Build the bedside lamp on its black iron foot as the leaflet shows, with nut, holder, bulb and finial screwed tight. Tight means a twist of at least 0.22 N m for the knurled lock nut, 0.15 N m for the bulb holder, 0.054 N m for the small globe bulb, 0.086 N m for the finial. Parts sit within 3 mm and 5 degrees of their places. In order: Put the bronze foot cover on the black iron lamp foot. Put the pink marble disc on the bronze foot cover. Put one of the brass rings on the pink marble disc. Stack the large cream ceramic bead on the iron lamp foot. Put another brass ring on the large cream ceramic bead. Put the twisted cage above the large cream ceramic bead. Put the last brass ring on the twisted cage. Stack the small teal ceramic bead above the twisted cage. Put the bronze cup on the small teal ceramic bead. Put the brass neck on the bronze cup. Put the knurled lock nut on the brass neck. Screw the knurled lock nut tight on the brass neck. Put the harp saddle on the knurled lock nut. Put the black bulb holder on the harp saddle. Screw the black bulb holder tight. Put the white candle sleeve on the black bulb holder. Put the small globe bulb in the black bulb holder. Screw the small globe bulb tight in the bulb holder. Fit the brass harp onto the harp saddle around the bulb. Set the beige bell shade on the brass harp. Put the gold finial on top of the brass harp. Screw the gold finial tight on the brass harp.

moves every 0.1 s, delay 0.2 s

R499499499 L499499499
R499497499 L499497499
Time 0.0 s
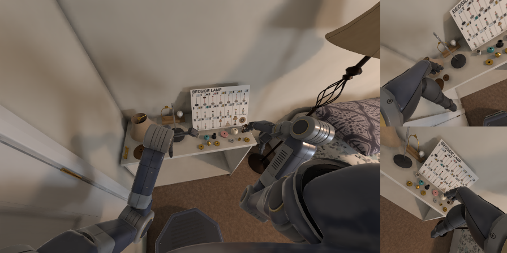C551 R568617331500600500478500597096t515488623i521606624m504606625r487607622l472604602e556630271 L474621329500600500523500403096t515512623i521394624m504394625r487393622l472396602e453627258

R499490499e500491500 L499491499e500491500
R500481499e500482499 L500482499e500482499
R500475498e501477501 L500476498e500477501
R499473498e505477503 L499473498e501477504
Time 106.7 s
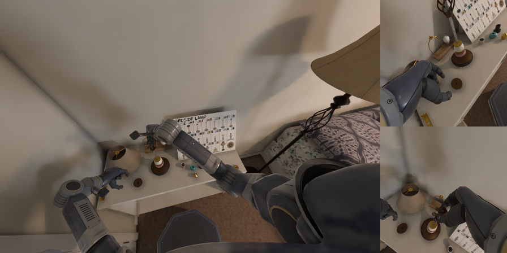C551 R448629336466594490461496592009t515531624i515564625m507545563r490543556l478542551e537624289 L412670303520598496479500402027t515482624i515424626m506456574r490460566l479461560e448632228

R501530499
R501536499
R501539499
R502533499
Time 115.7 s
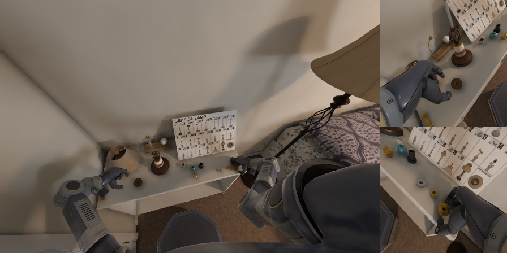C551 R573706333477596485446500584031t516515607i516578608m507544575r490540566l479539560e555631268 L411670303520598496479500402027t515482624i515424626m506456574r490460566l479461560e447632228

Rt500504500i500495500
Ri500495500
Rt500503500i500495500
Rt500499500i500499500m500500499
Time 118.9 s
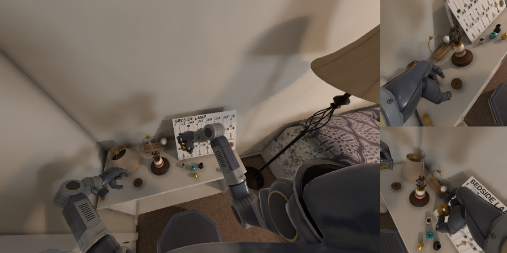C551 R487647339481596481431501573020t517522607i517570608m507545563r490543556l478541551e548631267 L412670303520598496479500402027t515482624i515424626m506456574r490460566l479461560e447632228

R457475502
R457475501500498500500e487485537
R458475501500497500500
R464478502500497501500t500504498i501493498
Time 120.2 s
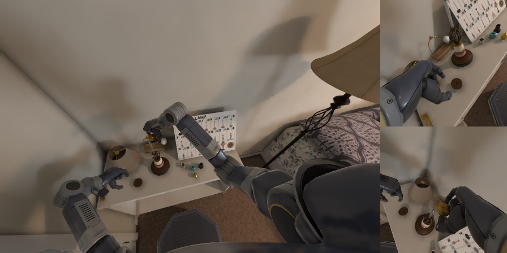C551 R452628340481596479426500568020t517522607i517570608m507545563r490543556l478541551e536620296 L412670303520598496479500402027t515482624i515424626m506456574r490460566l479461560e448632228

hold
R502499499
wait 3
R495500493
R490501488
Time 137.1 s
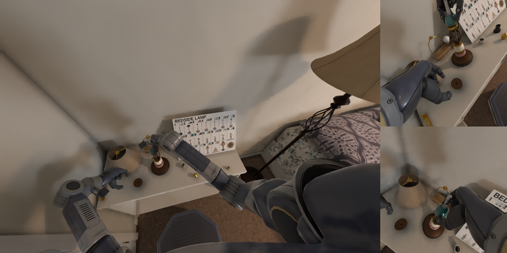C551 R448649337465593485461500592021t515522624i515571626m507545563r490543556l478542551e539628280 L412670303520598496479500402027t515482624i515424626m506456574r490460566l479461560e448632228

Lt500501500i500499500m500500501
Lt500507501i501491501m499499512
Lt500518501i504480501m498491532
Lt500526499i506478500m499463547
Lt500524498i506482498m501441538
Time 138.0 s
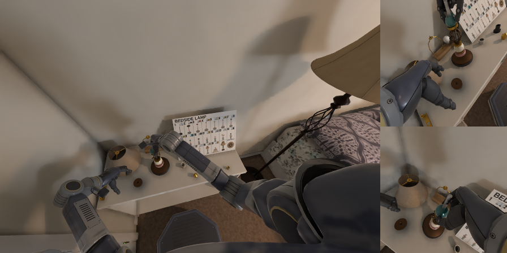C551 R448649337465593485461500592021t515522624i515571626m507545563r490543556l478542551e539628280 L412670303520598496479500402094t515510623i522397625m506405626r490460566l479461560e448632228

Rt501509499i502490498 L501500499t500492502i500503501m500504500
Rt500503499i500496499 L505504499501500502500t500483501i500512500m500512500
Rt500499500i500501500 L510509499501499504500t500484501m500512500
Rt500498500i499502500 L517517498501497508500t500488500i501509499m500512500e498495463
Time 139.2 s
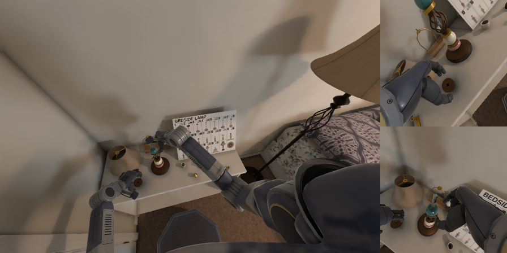C551 R457644340465593486461500592034t515513624i514581626m507544568r490541560l479540555e542629279 L421688306500600500487500401061t515488624i524413625m506412625r490460565l479461559e445629210

R545510495503489493500
R543516492504488493500r500500501l501500502 Lt500501500
R539517492504488494500r500500501
R530514494503491495500
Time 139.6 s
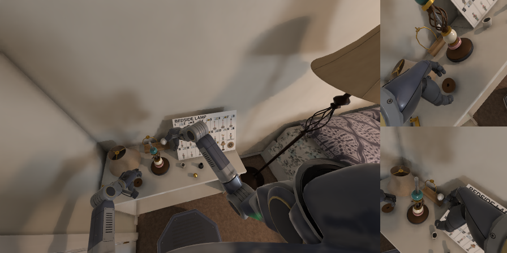C551 R473643341472595485453500588035t515513624i514581626m507544573r490540565l478539558e546630272 L421689306500600500487500401064t515492624i524414625m506413625r490460566l478461560e445629210

R521509496502494496500
R511504497
R504501498501499499500
hold
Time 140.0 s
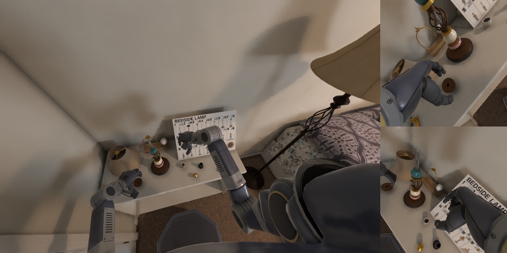C551 R490649339483598487440500580035t515512624i514581626m507544574r490540566l479539560e548632264 L421689306500600500487500401064t515493624i524414625m506413625r490460566l478461560e445629210

hold
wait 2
R500500499
hold
hold
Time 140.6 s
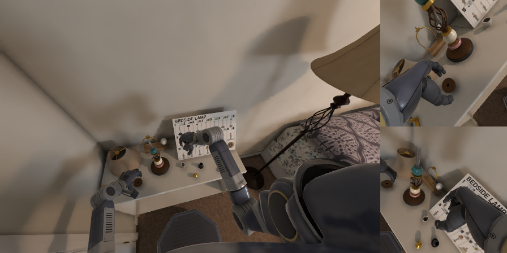C551 R491650339484598488439500579035t515512624i514581626m507544574r490540566l479539560e548632263 L421689306500600500487500401064t515493624i524414625m506413625r490460566l478461560e445629210

L498504503
L496509506
L496513506
L496515504
L497514502
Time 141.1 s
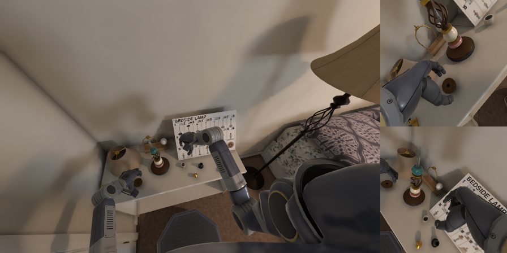C551 R491650339484598488439500579035t515512624i514581626m507544574r490540566l479539560e548632263 L420691308500600500487500401064t515493624i524414625m506413625r490460566l478461560e445630213

R500499499 L499513500
L501508499
L501503499
hold
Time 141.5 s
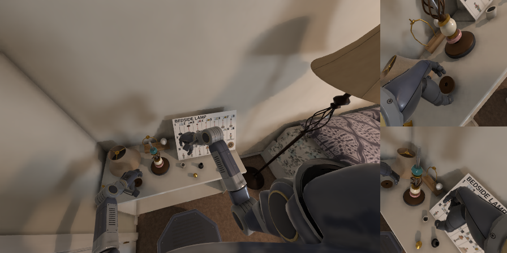C551 R491650339484598488439500579035t515512624i514581626m507544574r490540566l479539560e548632263 L418699309500600500488500401064t515493624i524414625m506413625r490460566l478461560e446630216

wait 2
Lt500495500i500506500m500505500
hold
Lt500495500i500506500m500505500
Lt500496500i500505500m500505500
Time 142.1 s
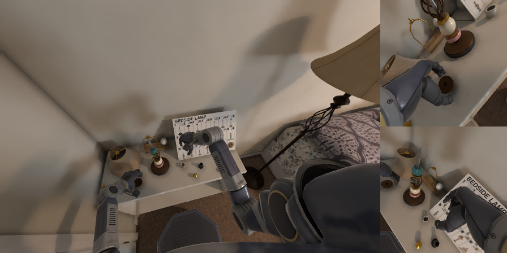C551 R491650339484598488439500579035t515512624i514581626m507544574r490540566l479539560e548632263 L419699309500600500487500401063t515492624i524415625m506414625r490460566l478461560e446630216

Lt500496500i500505500m500505500
Lt500496500i500505500m500505500
Lt500496500i500505500m500505500
Lt500501500i499500500m501500500
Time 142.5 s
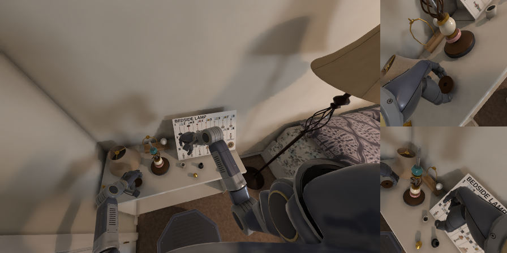C551 R491650339484598488439500579035t515512624i514581626m507544574r490540566l479539560e548632263 L419699309500600500487500401050t515486624i524422625m506421625r490460566l478461560e446630216

Lt500495500i500501500m500501500r500500499l501500499
Lt501490499i500503500m500503499r500500497l501500497
Lt501487498i500505499m500505498
Lr500500497l501500497
L500497499t501488499i499507499m500507499r500500497l501500497
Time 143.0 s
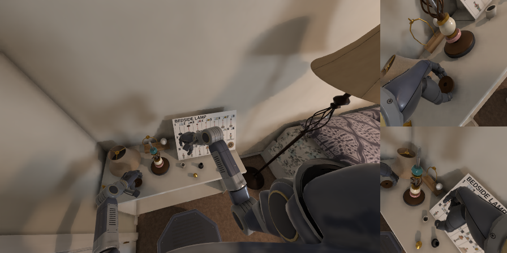C551 R491650339484598488439500579035t515512624i514581626m507544574r490540566l479539560e548632263 L419699309500600500487500401047t515485625i524423625m506423626r490460565l479461559e446630216

L500491499
L501483499r500500497l500500498
L501475500t501488498r500500497l500500498
L503466503
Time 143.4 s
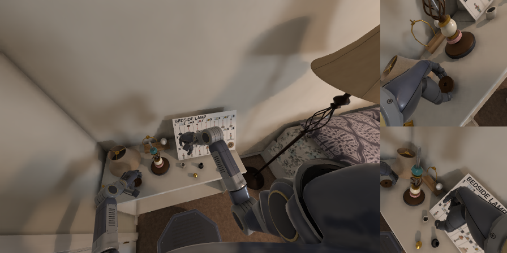C551 R491650339484598488439500579035t515512624i514581626m507544574r490540566l479539560e548632263 L419696309500600500488500401046t515484625i524424625m507423625r491460561l480461555e446630215

L506459506500502500500r499499497l500499498
L509455510500503500500
L510454513500503500500
L511453513500503500500r500499499l500499499
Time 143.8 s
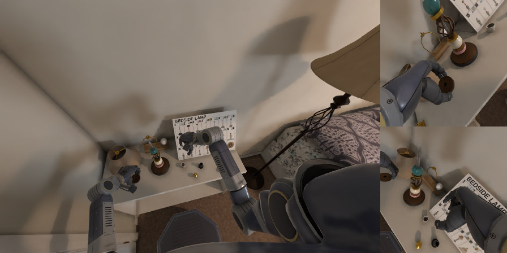C551 R491650339484598488439500579035t515512624i514581626m507544574r490540566l479539560e548632263 L420681311500600501486501401046t515485624i524424625m506424626r490460558l479460553e446630215

L511453513500504500500
L511453513500504500500
L511453513500504500500r500498499l500499499
L512454513500504500500
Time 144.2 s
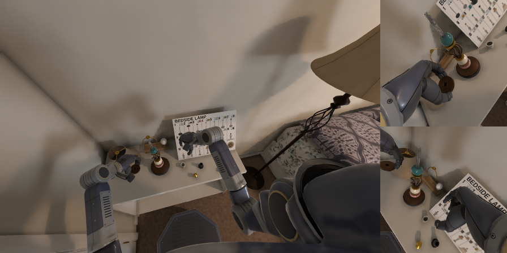C551 R491650339484598488439500579035t515512624i514581626m507544574r490540566l479539560e548632263 L425660317500600501480501402046t515484624i524424625m506424626r490459557l478459552e446632222

L512454514499504499500
L513455516499504499500
L514456518500504500500
L517459520500505500500
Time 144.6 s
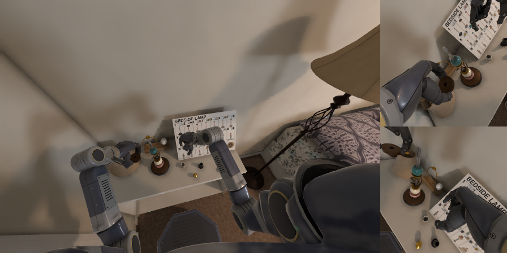C551 R491650339484598488439500579035t515512624i514581626m507544574r490540566l479539560e548632263 L430640323500600500475500403046t515484624i524424625m506424626r490457556l478458551e446632238

L519462522500506500500e506485547
L519471522500506500500
L517484520500506500500
L512494514500504500500
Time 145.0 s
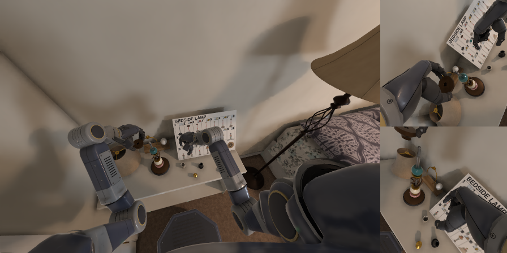C551 R491650338484598488439500579035t515512624i514581626m507544574r490540566l479539560e548632262 L437623333500600500467501406046t515484624i524424625m506424626r490457556l478458551e447627259

L506498506
hold
hold
hold
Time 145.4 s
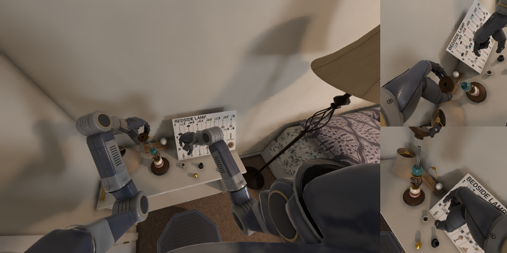C551 R491650338484598488439500579035t515512624i514581626m507544574r490540566l479539560e548632262 L442620338500600500463500407046t515484624i524424625m506424626r490457556l478458551e448624266

hold
L509500498
L516501496
L515502495
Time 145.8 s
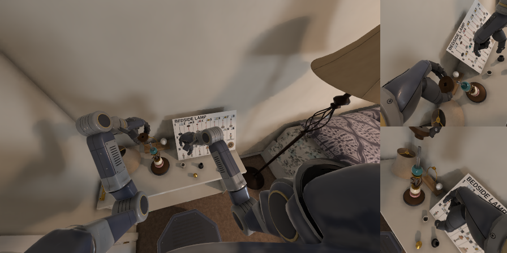C551 R491650338484598488439500579035t515512624i514581626m507544574r490540566l479539560e548632262 L442620338500600500463500407046t515484624i524424625m506424626r490457556l478458551e449624266

L510503496
L505506498
L502507499
L500507499
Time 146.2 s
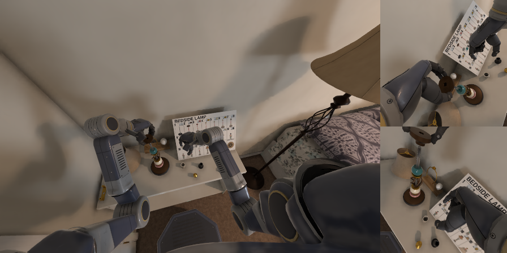C551 R491650338484598488439500579035t515512624i514581626m507544574r490540566l479539560e548632262 L447622337500600500463500407046t515484624i524424625m506424626r490457556l478458551e450625263

L500507499
L500506499
L500504499
hold
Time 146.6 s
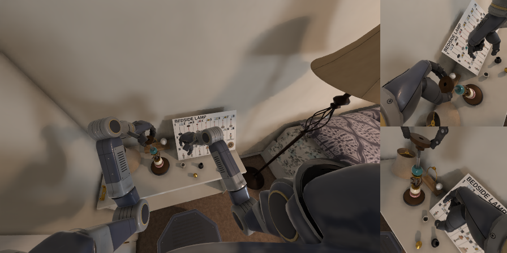C551 R491650339484598488439500579035t515512624i514581626m507544574r490540566l479539560e548632263 L448625337500600500463500407046t515485624i524425625m506424626r490457556l478458551e450626261

hold
hold
L500507499
L500515499t499487498i500506499
L500521499
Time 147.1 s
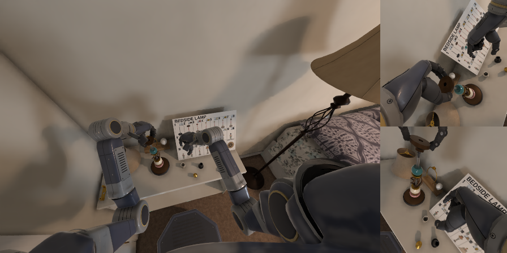C551 R491650339484598488439500579035t515512624i514581626m507544574r490540566l479539560e548632262 L448626337500600500463500407046t516485624i524425625m506424626r490457556l478458551e450627260

L500524499
L500521499
L500515499
L500512499
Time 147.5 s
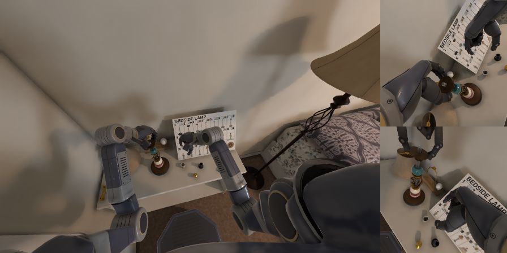C551 R491650339484598488439500579035t515512624i514581626m507544574r490540566l479539560e548632263 L448634337500600500463500407046t515485624i524425625m507424626r490457556l478458551e449629254

L499510500
hold
L499501499
hold
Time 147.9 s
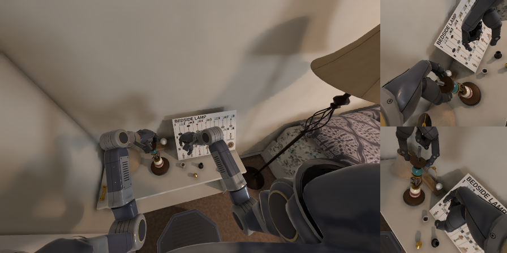C551 R491650339484598488439500579035t515512624i514581626m507544574r490540566l479539560e548632263 L448640337500600500463500407046t515485624i524425625m507424625r490457556l478458551e448630250

hold
hold
Rt500497501i501504501m499500505
Rt500490501i504512501m499505523 Lt501487499i499505500
Rt500482500i505516500m498528544
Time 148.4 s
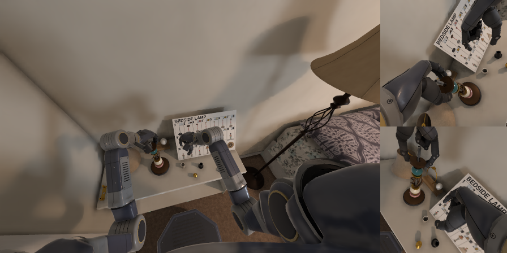C551 R490650339484598488439500579035t515512624i514581626m507544574r490540566l479539560e548632263 L448641337500600500463500407046t515485624i525425625m507424625r490457556l478458551e448630250

Rt501480498i506519498m498551544
Rt501485498i506513498m498553527
Rm503535507
Rm503518500
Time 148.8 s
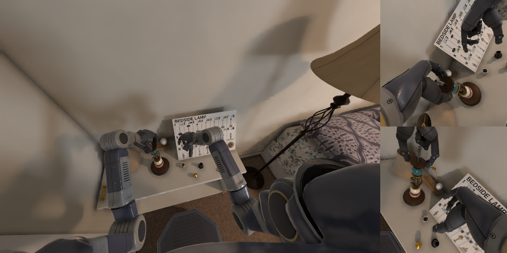C551 R491650339484598488439500579072t515496625i519598626m503567617r490540566l479539560e548632263 L448641337500600500463500407046t516485625i524425626m507424625r490457556l478458551e448630250

Rt500499500
hold
R502501499t500506501i500493501m500490500 Lt499492499i500503499m499503499
R509505497500500499500t500513501i500488501m500487500 L500500500t500499500i500501500m500501500
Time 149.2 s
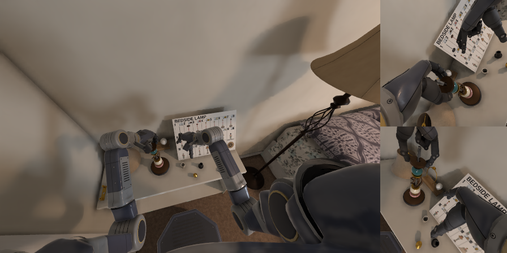C551 R491650339484598488439500579096t515488623i524605624m506605625r490540566l479539560e548632263 L448641337500600500463500407046t516485625i524425626m507424625r490457556l478458551e448630250

R518509495501501499500t500514501i500487500m500487500 Lt500501500i500499500m500499500
R529514493502501498500t500511501i500489500m500487501 Lt500502500i500497500m500497500
R536519491502501497500i500489500m500487501 L498498500t500503500i500496500m500496500
R540521490502501497500t500503498i500488500m500488500 L493495502t500505500i500492500m500493500r500501501l500501501
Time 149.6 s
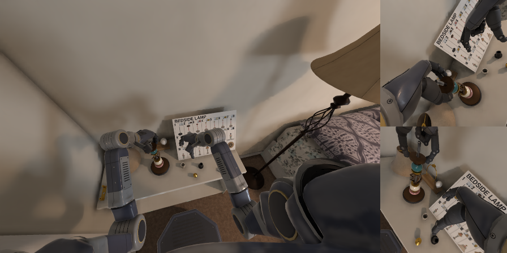C551 R495652338484598488439500579081t515498625i524594626m506594625r490540566l479539560e548632259 L448641337500600500463500407048t516487625i525424626m506424626r490457556l478458551e448630250

R542522490502502497500t500508499i500489500m500488500 L487490504t499507500i499491500m500492500r500503503l500500503
R542522491502502497500t500510500i500488500m500487500 L480486507t499504500r500502506l500501504
R542522490502501497500t500511500i500490500m500495500 L474486506r500501504l501502506
R542523490503501496500t500511500i500495500m500495500 L466490500499498498500r500500503
